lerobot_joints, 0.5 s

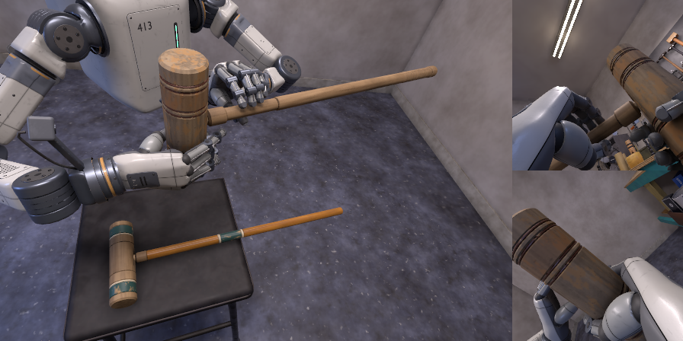R joints 11 57 -2 109 139 -56 22, 389 -134 952, -31 95 1, 95 31 1, 34, tips 15 26 122, 21 90 128, 4 59 125, -12 74 122, -27 91 108. L joints 60 24 -89 127 -60 -77 87, 431 -69 985, 93 -34 -9, -7 6 -100, 21, tips 15 -30 124, 21 -66 125, 4 -65 125, -12 -65 121, -28 -62 109. Torso joints 402. Camera 671 -355 1245, -38 56 -73, 75 66 12
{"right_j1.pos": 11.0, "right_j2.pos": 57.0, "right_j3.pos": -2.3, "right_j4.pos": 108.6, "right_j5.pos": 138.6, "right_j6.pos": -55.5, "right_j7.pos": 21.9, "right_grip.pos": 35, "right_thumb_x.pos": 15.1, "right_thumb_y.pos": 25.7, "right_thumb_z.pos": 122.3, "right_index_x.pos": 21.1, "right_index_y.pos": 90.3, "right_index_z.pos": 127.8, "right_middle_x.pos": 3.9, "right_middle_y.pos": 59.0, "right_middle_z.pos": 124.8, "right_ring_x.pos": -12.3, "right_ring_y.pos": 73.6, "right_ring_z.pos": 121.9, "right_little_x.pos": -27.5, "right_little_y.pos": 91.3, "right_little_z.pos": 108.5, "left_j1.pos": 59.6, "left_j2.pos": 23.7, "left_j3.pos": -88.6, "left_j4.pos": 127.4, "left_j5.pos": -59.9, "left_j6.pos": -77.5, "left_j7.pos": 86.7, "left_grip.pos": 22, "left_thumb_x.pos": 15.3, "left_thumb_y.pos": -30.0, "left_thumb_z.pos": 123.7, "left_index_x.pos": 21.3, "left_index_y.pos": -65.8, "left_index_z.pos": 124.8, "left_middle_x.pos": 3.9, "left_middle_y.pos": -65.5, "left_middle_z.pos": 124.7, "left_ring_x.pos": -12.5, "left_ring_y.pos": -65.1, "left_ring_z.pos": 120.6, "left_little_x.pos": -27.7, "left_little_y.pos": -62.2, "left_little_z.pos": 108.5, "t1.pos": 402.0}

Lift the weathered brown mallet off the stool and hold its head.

{"right_j1.pos": 9.3, "right_j2.pos": 48.7, "right_j3.pos": -1.1, "right_j4.pos": 107.1, "right_j5.pos": 141.4, "right_j6.pos": -55.5, "right_j7.pos": 16.9, "right_grip.pos": 18, "right_thumb_x.pos": 16.9, "right_thumb_y.pos": 45.8, "right_thumb_z.pos": 117.3, "right_index_x.pos": 21.1, "right_index_y.pos": 87.4, "right_index_z.pos": 127.8, "right_middle_x.pos": 4.2, "right_middle_y.pos": 50.1, "right_middle_z.pos": 121.3, "right_ring_x.pos": -12.2, "right_ring_y.pos": 73.8, "right_ring_z.pos": 121.9, "right_little_x.pos": -27.4, "right_little_y.pos": 90.1, "right_little_z.pos": 108.5, "left_j1.pos": 59.5, "left_j2.pos": 23.5, "left_j3.pos": -88.7, "left_j4.pos": 127.7, "left_j5.pos": -60.0, "left_j6.pos": -77.5, "left_j7.pos": 86.4, "left_grip.pos": 6, "left_thumb_x.pos": 17.5, "left_thumb_y.pos": -58.3, "left_thumb_z.pos": 112.6, "left_index_x.pos": 20.7, "left_index_y.pos": -51.0, "left_index_z.pos": 119.9, "left_middle_x.pos": 4.1, "left_middle_y.pos": -59.3, "left_middle_z.pos": 122.2, "left_ring_x.pos": -12.1, "left_ring_y.pos": -62.3, "left_ring_z.pos": 119.7, "left_little_x.pos": -27.7, "left_little_y.pos": -62.6, "left_little_z.pos": 108.8, "t1.pos": 402.2}
